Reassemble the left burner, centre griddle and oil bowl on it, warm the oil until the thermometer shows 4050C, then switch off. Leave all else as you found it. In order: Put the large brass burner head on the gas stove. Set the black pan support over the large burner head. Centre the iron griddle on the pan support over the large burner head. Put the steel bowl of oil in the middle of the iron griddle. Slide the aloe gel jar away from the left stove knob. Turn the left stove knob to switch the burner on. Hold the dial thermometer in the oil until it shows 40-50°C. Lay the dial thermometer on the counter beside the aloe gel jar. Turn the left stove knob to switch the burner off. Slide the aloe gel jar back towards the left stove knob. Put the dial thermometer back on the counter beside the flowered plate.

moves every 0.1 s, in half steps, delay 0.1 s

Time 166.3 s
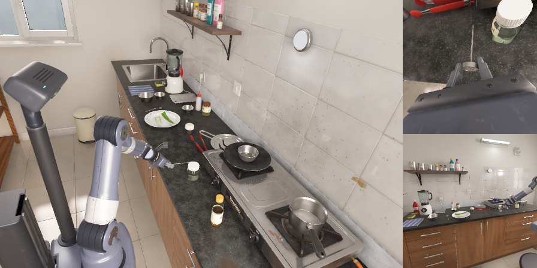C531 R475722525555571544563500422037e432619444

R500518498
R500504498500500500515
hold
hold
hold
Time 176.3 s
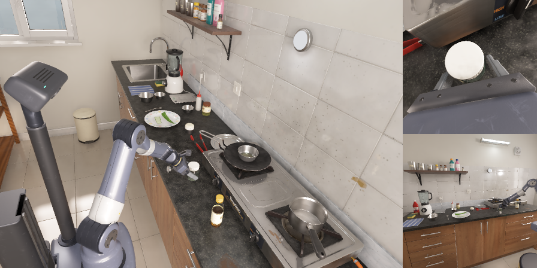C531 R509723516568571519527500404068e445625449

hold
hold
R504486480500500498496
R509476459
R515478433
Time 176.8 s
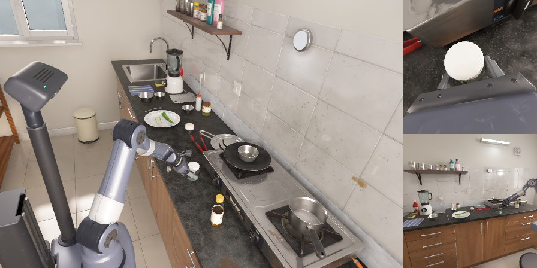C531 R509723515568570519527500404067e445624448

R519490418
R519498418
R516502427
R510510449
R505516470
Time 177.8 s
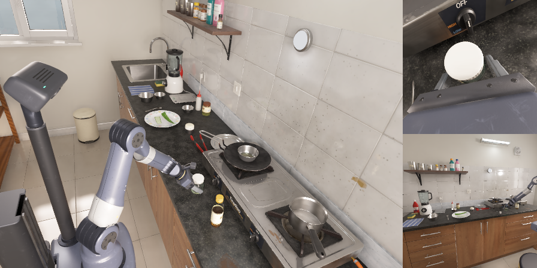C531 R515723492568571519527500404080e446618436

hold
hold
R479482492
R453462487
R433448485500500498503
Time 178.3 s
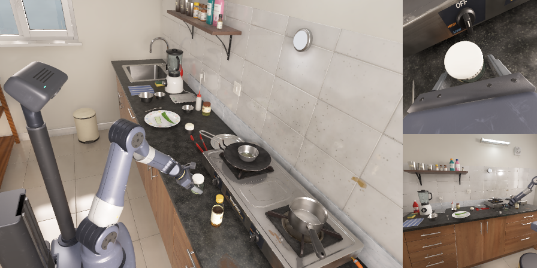C531 R513722492568571519527500404082e445617435

R426450492500496498476
R420468527500486500500
R422492566500476502500
R422508590500470502500
R423514598500466500500
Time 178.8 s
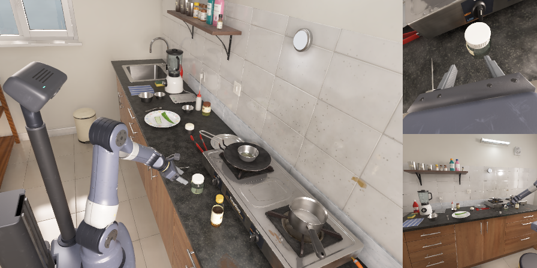C531 R493713497566570526536500407062e434612427

R425516598500466500500
R429520593500468500500
R452530573502476500500
R478540550502484502500
R499538526
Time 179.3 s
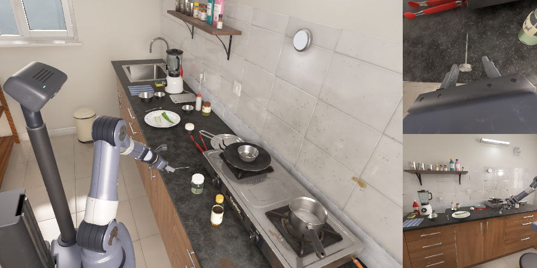C531 R474720523556570543561500421058e431618442

R507530511500498500460
R506516501500500500460
R504506498500500500460
R502498498502500500460
R500498498502500500490
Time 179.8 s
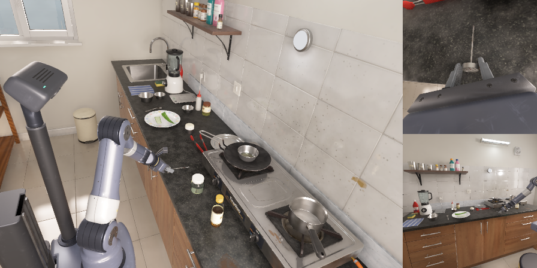C531 R475725525555571544563500422039e432620446

R500498498500500500490
R500498498500500500490
R500498498500500500490
hold
hold
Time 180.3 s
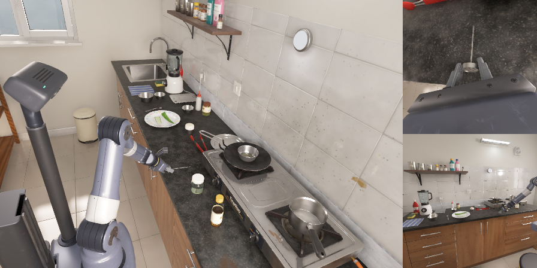C531 R475725525555570545563500422037e433620446

hold
hold
R494470495
R495442489500504500500
R511426475500516500500
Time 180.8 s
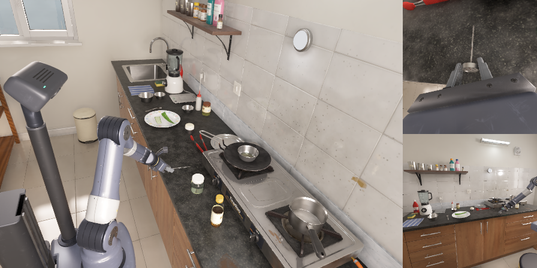C531 R475721525555570544563500422037e431618442

R533422459500528500500
R557424440500544498500
R577424424500556498500
R588426415500564498500
R588434413500566500500
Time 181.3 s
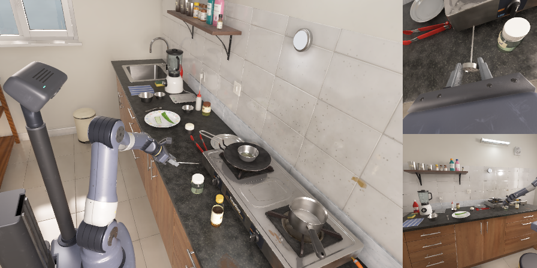C531 R488701510568571522530500405037e432612430

R586454413500566500500
R580474418500562498500
R559490438500546498500
R539494458500530498500
R519496478498516498500
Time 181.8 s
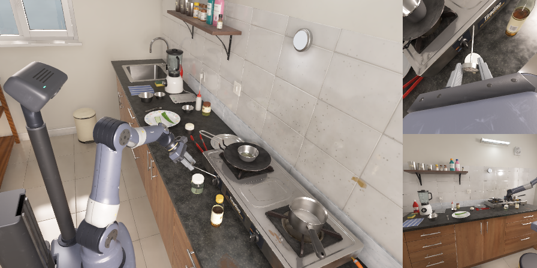C531 R507692491569571486479501402037e437613431

hold
R500500498500500500500
hold
hold
B500503500
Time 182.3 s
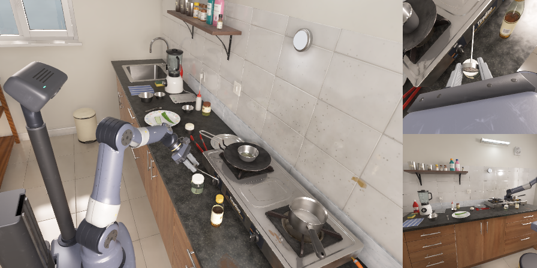C531 R509692489569571482475500403037e438614431

B500508500
B501514500
B501521500
B502526501
B502531501
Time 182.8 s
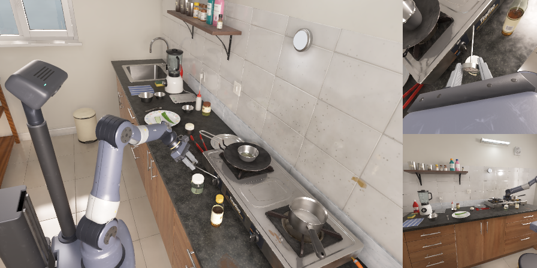C531 R506692496569571483475500403037e435614440

B502536500
B502542500
B502547501
B503550501
B503554500
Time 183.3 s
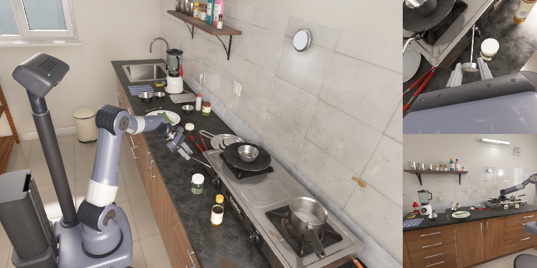C531 R499692517569571483475500403037e427614462

B503559500
B503563501
B503566501
B503567501
B504569501
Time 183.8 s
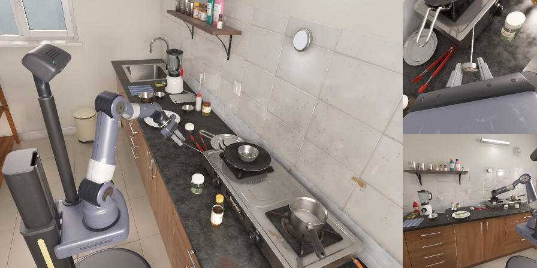C531 R487692549569571483476500403037e415614494

B504572501
B504573501
B504574501
R500498498 B504574501
B504574501
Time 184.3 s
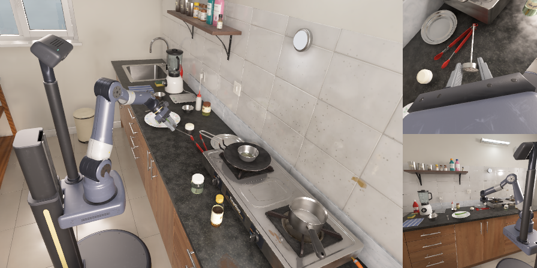C531 R474692586569571483476500403037e402614532

B504572501
B504572501
B503570501
B503569501
B504564501
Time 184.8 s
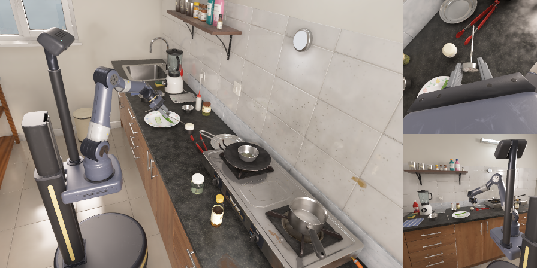C531 R460692624569571483476500403037e389614568

B504562500
B503559500
B502555501
B502551501
B503546501
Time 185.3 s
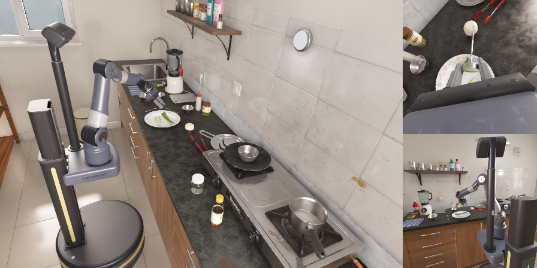C531 R450692652569571483477500403037e380614592

B503541500
B502536500
B501532500
B501526501
B501520500
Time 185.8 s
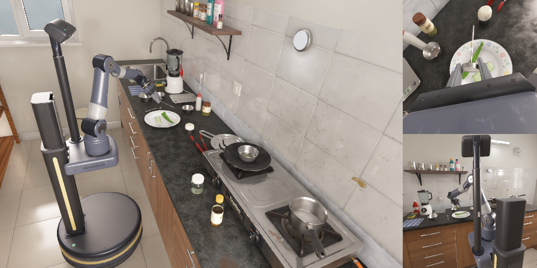C531 R442692674569571484477500403037e371614615

B501514500
B501508500
hold
hold
hold
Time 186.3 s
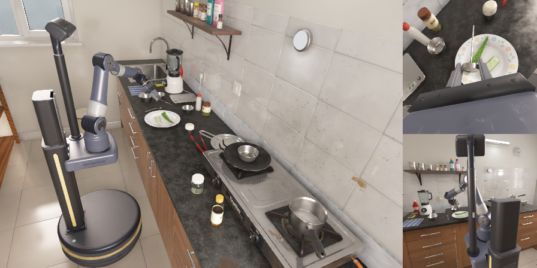C531 R440692679569571484477500403037e370614619

hold
R529510498500508500500
R563522498500518500500
R593536498500526500500
R609542498500532500500
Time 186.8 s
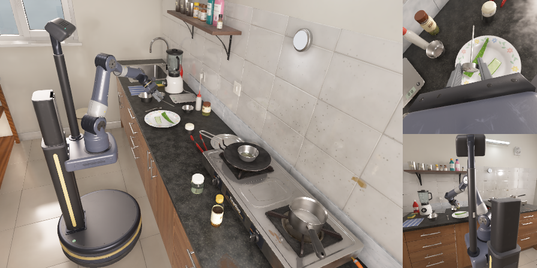C531 R449696679567571477468500405037e378619627

R613544498500532498500
R617546499500534498500
R615544499500532498500
R613542498502532498500
R601538497502530498500
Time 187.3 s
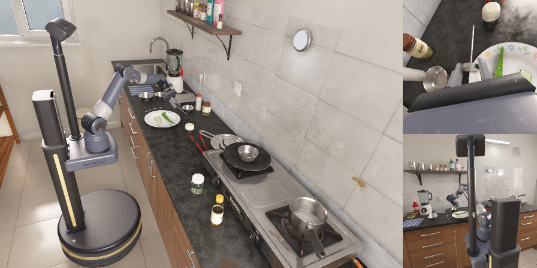C531 R480708679557571458440500420037e401641643

R585532499500524498500
R575534500500522498500
R557544499500516498500
R539550497500510498500
R518544498
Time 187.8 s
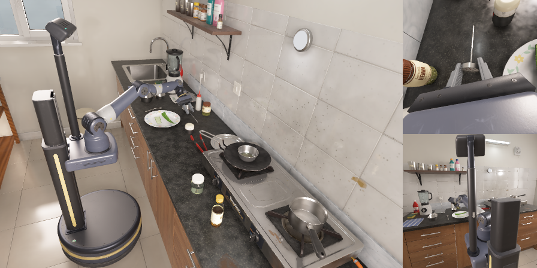C531 R501720680547571447425500434037e416671650

R502528498500502500500
R498514498
R500502498500500500515
hold
R498498498
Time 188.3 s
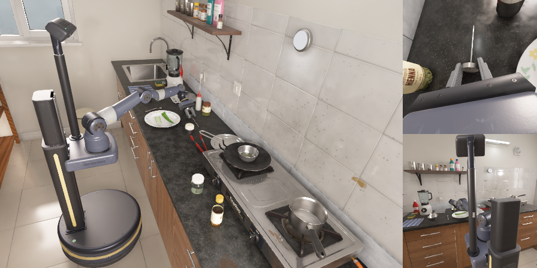C531 R502725680546571446424500435046e417675650

hold
hold
hold
R487480504502500500506
R474460511
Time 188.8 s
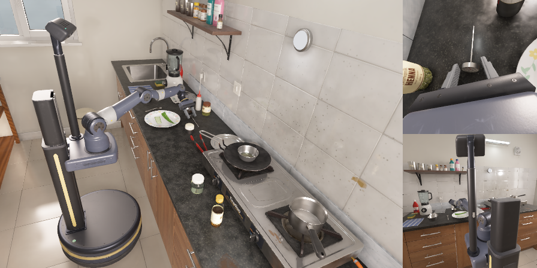C531 R502725680546571446424500435052e417675650

R460442511
R453434506
R448426493
R450430483
R458444483500500500500
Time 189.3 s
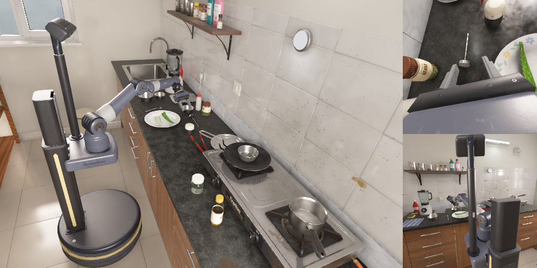C531 R490709681546571447424500435058e410659649

R472462486
R485480492
hold
hold
hold
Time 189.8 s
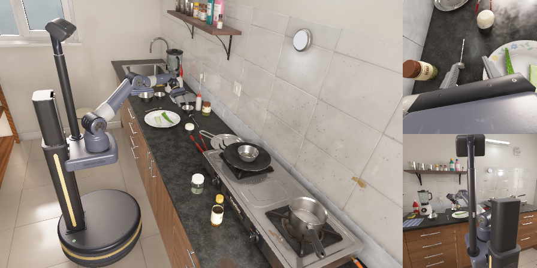C531 R485702679546571447424500435058e405649646

hold
hold
hold
hold
hold
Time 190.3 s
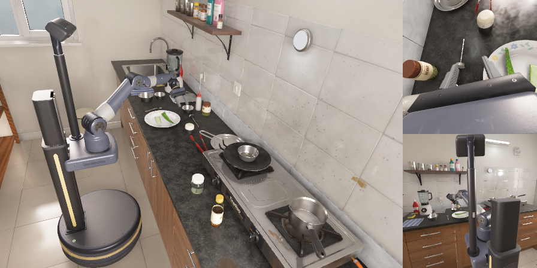C531 R485702679546571447424500435058e405649646

hold
hold
hold
hold
hold
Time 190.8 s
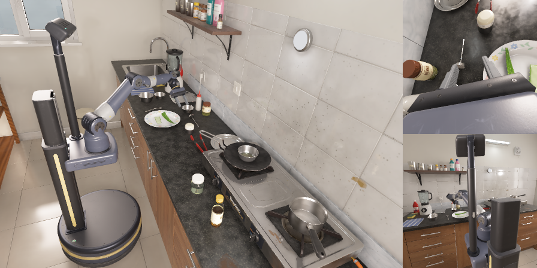C531 R485702679546571447424500435058e405649646

hold
hold
hold
hold
hold
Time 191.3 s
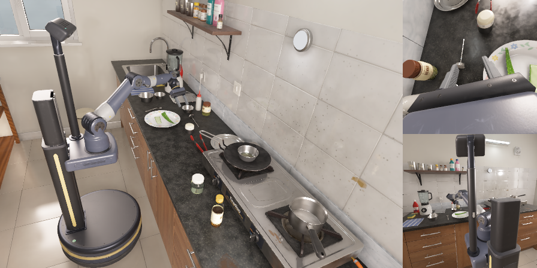C531 R485702679546571447424500435058e405649646

done
